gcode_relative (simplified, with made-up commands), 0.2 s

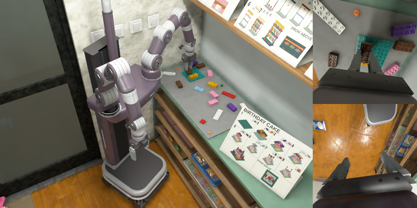R 325 -253 966, 0 0 -100, 0 100 0, 94. L 89 574 895, 0 0 -100, 42 91 0, 24. Base. Camera 977 -924 2231, -44 56 -70, 79 61 -2

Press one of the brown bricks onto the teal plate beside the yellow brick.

T2 G91 G1 X0.0 Y0.0 Z-0.9 A0.0 B0.0 C0.0 S14.5
